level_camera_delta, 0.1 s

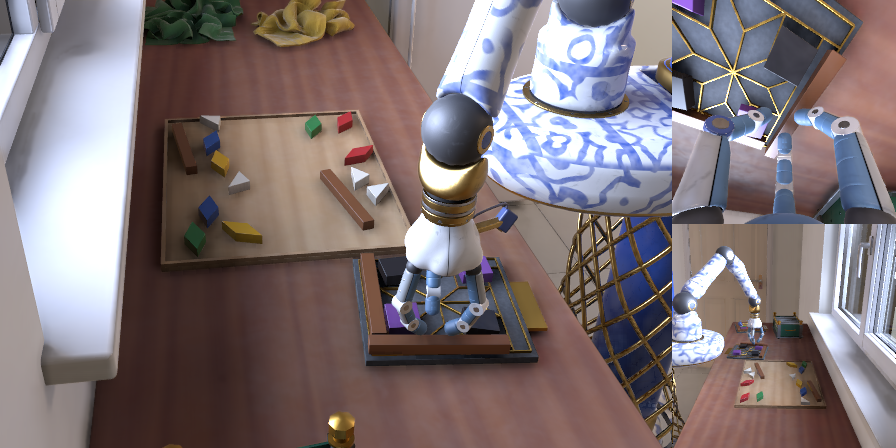R 135 614 749, 0 100 0, -1 0 -100, 29, tips 0 -24 147, 18 12 146, -18 12 146. Base. Camera 667, 1 54 84, 100 -3 0

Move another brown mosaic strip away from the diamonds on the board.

R474493533500518500505t500499500i503501501m498501500 B500500500
